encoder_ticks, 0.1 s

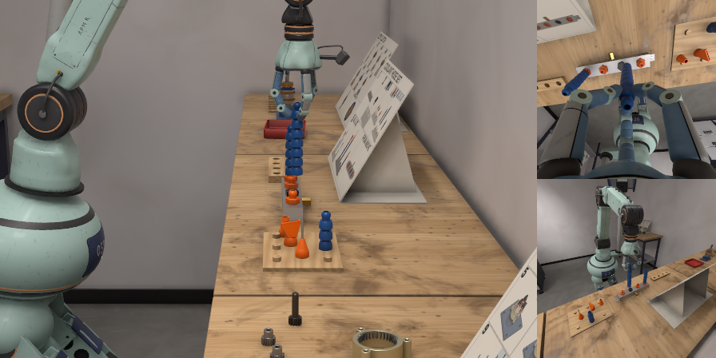R joints 5 13 88 1 70 125, 477 -39 1077, -1 1 -100, -65 -76 0, 17, tips 0 -15 145, 15 9 145, -14 9 146. Torso joints 234. Base. Camera 405 -1854 1410, 1 97 -25, 100 -1 0
2105,2191,3046,2061,2850,3473,17,0,-15,145,15,9,145,-14,9,146,234,0,0,2048

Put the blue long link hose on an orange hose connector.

2034,2167,3077,2054,2845,3546,32,0,17,123,-23,-13,111,25,-15,109,234,0,0,2048
